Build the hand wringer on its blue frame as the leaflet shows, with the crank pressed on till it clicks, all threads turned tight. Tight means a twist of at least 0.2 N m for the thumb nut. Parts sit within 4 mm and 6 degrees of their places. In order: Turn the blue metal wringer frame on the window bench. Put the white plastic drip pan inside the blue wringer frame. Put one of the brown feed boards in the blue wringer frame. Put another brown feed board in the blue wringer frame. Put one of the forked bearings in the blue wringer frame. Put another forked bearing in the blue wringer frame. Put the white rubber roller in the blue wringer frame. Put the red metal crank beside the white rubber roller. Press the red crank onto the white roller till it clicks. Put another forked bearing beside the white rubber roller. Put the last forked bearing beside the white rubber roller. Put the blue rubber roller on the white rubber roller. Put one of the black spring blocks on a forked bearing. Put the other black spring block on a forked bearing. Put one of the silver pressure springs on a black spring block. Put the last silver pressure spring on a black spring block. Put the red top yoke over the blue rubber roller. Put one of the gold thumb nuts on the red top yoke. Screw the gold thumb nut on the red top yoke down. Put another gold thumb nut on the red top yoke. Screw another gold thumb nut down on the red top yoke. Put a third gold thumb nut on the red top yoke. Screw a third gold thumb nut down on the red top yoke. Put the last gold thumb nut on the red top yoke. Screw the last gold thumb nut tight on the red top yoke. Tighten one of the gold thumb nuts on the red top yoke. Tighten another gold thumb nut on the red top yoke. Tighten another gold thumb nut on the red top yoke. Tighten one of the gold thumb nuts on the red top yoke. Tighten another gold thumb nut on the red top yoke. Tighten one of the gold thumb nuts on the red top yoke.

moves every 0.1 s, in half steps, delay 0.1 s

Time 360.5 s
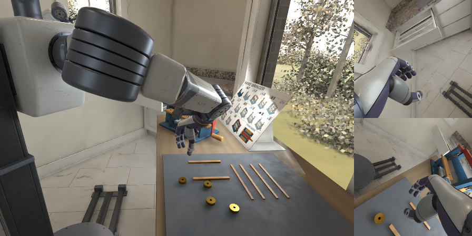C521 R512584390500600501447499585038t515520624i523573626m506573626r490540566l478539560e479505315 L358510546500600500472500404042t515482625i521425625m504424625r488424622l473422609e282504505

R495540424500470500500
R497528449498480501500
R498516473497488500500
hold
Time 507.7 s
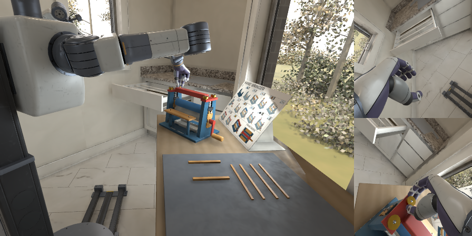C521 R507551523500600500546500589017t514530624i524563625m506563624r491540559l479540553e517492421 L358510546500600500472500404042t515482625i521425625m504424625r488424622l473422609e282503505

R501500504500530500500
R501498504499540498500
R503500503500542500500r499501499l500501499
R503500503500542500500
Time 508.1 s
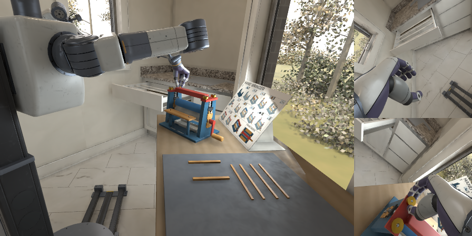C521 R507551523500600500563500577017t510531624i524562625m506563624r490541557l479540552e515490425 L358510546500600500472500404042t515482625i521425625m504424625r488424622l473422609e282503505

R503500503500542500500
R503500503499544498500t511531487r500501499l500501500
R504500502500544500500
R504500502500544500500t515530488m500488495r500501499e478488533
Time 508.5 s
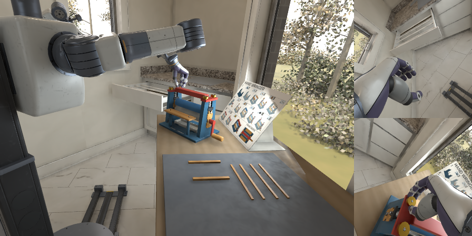C521 R507551523500600500582500558016t507531623i524560624m506563624r490542556l478542551e512489430 L358510546500600500472500404042t515482625i521425625m504424625r488424622l473422609e282503505

R504500502500544500500
R503498500499544498500t518530488
R501500502499542498500
R500500503500530500500t519531487
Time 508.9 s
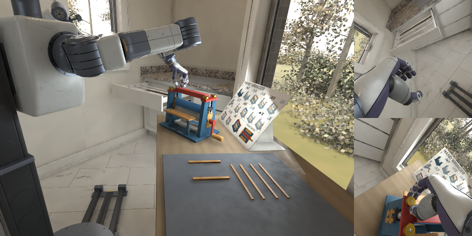C521 R507551523500600500594500534014t506532623i525561625m506562624r490543556l478542551e508488436 L359510546499600500472500404042t515482625i521425625m504424625r488424622l473422609e282503505

hold
Rt522530487i496486495
hold
hold
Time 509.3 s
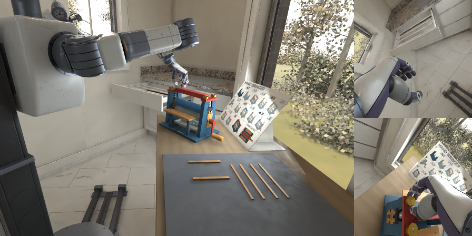C521 R507551523500600500596500529014t506533623i524562625m506560623r490543556l478542551e507488437 L359510546500600500472500404042t515482625i521425625m504424625r488424622l473422609e282503505

R498498507500512500500t523529487i497484494m499492496
R499500511500522500500t520528488m499495498
R497500513500530500500
R499500514500530500500t520527488m500497499
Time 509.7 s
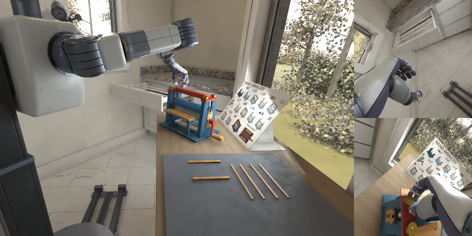C521 R508551522500600499598500518012t509533623i524563625m505557622r490543556l478542551e506488439 L358510545500600500472500404042t515482625i521425625m504424625r488424622l473422609e282503505

Rt519526489m500499500
R499500514501510502500t519528489i497482494m500497500
Rt519527490m500497500
Rt518525491i497483495m500498500
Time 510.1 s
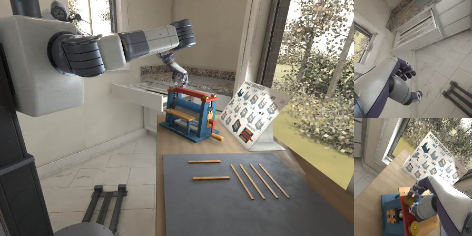C521 R507551521500600499600500510011t509533623i525563625m505556623r490543556l478542551e505489441 L358510545500600500472500404042t515482625i521425625m504424625r488424622l473422609e282503505

Rt516521493i496485495m500501500
Rt509511497i498493498m500501500
Rt500501500i500500499m500499500
Rt501498500i501502500m500501500
Rt502496500i501504500m500504500
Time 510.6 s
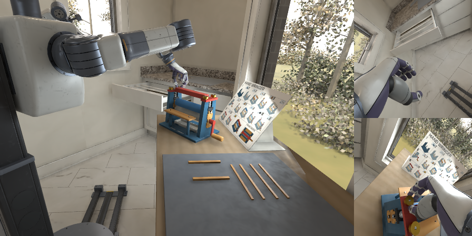C521 R508551522500600499600500509013t507532624i525563625m505556623r490543556l478542551e505489441 L358510545500600500472500404042t515482625i521425625m504424625r488424622l473422609e282503505

R497500513t505490500i500510500m500513501r500499502l500499501
Rt507489500i499508500m501517502r500497503l500500503
Rt506492501m502514502r500498506l500499503
Rt503498501i499501500m501505502r500499504l501498506
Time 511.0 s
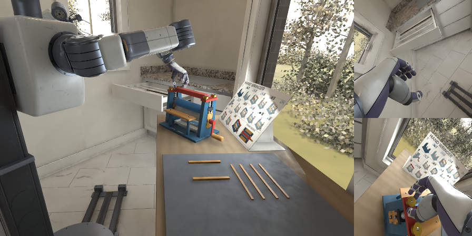C521 R507551524500600499600501509035t513521624i524572626m505571624r490541558l478541553e504489442 L358510546500600500472500404042t515482625i521425625m504424625r488424622l473422609e282503505

Rl500499503
Rt501502500m500498500r500500502l500500503
Rr500500502l500500502
Rr500500502
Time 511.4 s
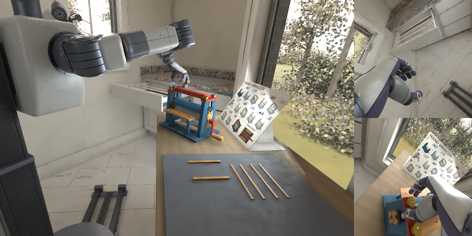C521 R507551523499600500600501509037t515521625i524573626m506573625r490540563l478540557e504489442 L358510546500600500472500404042t515482625i521425625m504424625r488424622l473422609e282503505

Rr500500502
R500500500500496500500r500500502
R502500499500472500500r500500502l501500501
R502500499500446500500e528492459
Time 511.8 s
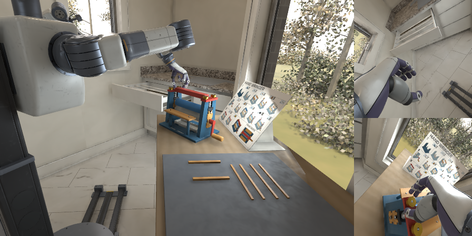C521 R507551524499600499599501511036t515521624i524573626m506573625r490540565l478540559e505489441 L358510546500600500472500404042t515482625i521425625m504424625r488424622l473422609e282503505

R502500499500428500500l501499501
R499498498503422500500
R499500498501422502500
R500500500501422502500e533510442
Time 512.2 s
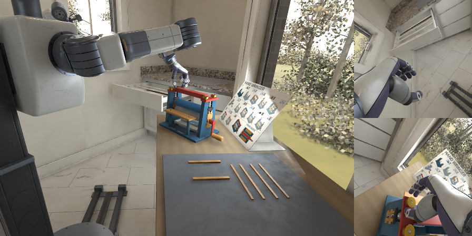C521 R507551523500600500584500554036t515521624i524573626m506573625r490540566l479539560e512489430 L358510546500600500472500404042t515482625i521425625m504424625r488424622l473422609e282503505

R500500500500424500500
R501500502502428499500
R500498500503452500500
R502500499501478502500
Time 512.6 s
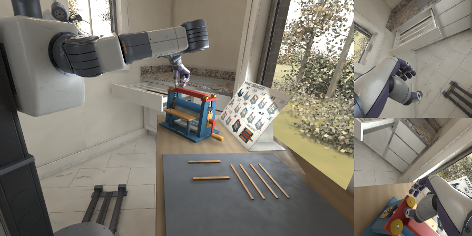C521 R507551524500600499549501587036t515521624i524573626m506573625r490540566l479539560e516492422 L358510546500600500472500404042t515482625i521425625m504424625r488424622l473422609e282503505

hold
hold
hold
R498500501500500497500t500512500i500488500m500488500
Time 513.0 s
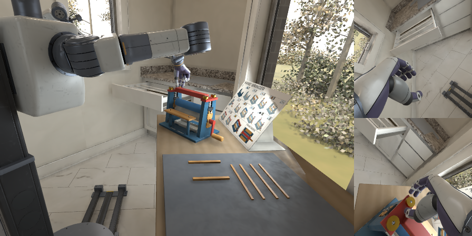C521 R507551523500600500545501589036t515521624i524573626m506573625r490540566l479539560e517492421 L358510546500600500472500404042t515482625i521425625m504424625r488424622l473422609e282503505

R496500501
Rt500504499i500497499m500498499
Rt501511496i499498498m500499498r500500498l500501498
Rt503522492i498493497m499493496r500500497l500500497
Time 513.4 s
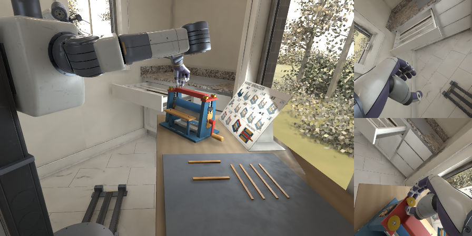C521 R507551523501600500545500589023t514527625i524564625m506565625r490540566l479539560e517492421 L358510546500600500472500404042t515482625i521425625m504424625r488424622l473422609e282503505

Rt504530488i498488496m499488495
Rr500500497l501500497
Rt504530488i499487496m500488495r500500497
Rl501501498
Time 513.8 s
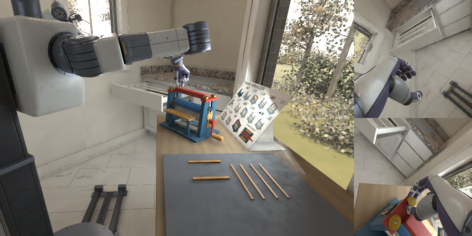C521 R507551523501600500545500589018t514530623i523562624m506564624r490540562l479539556e517492421 L358510546500600500472500404042t515482625i521425625m504424625r488424622l473422609e282503505

R501498504500504500500r500500497l500500498
R501498504500516500500i498489496l500500498
R501498504500530500500e490488519
R501500504502538499500t505530488r500501498l500501498
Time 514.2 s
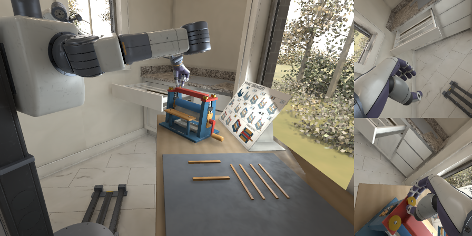C521 R507551523501600499550500587017t513530623i524561624m506564624r490540559l479540554e516491423 L358510546500600500472500404042t515482625i521425625m504424625r488424622l473422609e282503505

R503500503502542499500
R504500502500544500500
R505500503500544500500t510530488m499487494r499501499l500501499
R505500503500544500500e480488535
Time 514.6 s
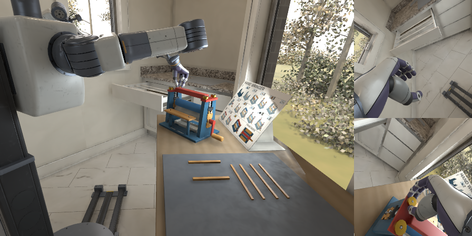C521 R506551523500600500571500571017t508531623i524560624m506564624r490541558l479541552e513490428 L358510546500600500472500404042t515482625i521425625m504424625r488424622l473422609e282503505

R504500502500544500500t514530488m499487495r500501499l500501499
R504498502500544500500
R504500502499544498500
R504500502499546498500t516530488i497489496r499501499
